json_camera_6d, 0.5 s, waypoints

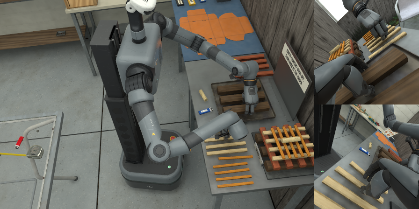R 340 154 1433, 9 63 77, -8 -77 63, 22, tips 17 27 124, 25 66 124, 6 66 125, -13 40 67. L 476 19 1520, 9 63 77, -8 -77 64, 45, tips 17 -16 124, 26 -77 125, 6 -77 124, -14 -43 57. Base. Camera 2100, -9 -63 -77
{"right": {"position": [0.340, 0.154, 1.433], "rotation": [-0.993, 0.115, 0.021, -0.076, -0.769, 0.635], "gripper": 0.022, "thumb": [0.017, 0.027, 0.124], "index": [0.025, 0.066, 0.124], "middle": [0.006, 0.066, 0.125], "ring": [-0.013, 0.040, 0.067]}, "left": {"position": [0.476, 0.019, 1.520], "rotation": [-0.993, 0.121, 0.017, -0.083, -0.767, 0.636], "gripper": 0.045, "thumb": [0.017, -0.016, 0.124], "index": [0.026, -0.077, 0.125], "middle": [0.006, -0.077, 0.124], "ring": [-0.014, -0.043, 0.057]}, "base": [0.000, 0.000, 0.000]}

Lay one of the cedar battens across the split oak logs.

{"right": {"position": [0.340, 0.154, 1.433], "rotation": [-0.993, 0.114, 0.020, -0.076, -0.769, 0.635], "gripper": 0.022, "thumb": [0.017, 0.027, 0.124], "index": [0.025, 0.066, 0.125], "middle": [0.006, 0.066, 0.125], "ring": [-0.013, 0.040, 0.066]}, "left": {"position": [0.475, -0.033, 1.490], "rotation": [-0.993, 0.121, 0.017, -0.083, -0.767, 0.636], "gripper": 0.050, "thumb": [0.017, -0.014, 0.124], "index": [0.026, -0.080, 0.125], "middle": [0.006, -0.080, 0.124], "ring": [-0.014, -0.042, 0.061]}, "base": [0.000, 0.000, 0.000]}
